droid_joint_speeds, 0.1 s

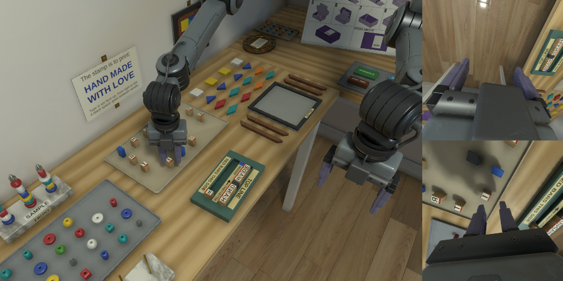R joints -4 4 -9 80 -13 -76 -16, 381 -197 67, 0 0 -100, -62 79 0, 30. L joints -15 -9 12 115 -35 -100 20, 330 240 216, 0 0 -100, 0 -100 0, 94. Torso joints 772. Base. Camera 778 247 725, -56 -43 -71, -60 80 -1

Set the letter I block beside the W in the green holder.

[-0.05, -0.21, 0.22, 0.01, 0.71, -0.01, 0.75, 0.68, 0.01, 0.00, 0.00, 0.00, 0.00, 0.00, 0.00, 0.00, 0.000, 0.000, 0.000, 0.00]
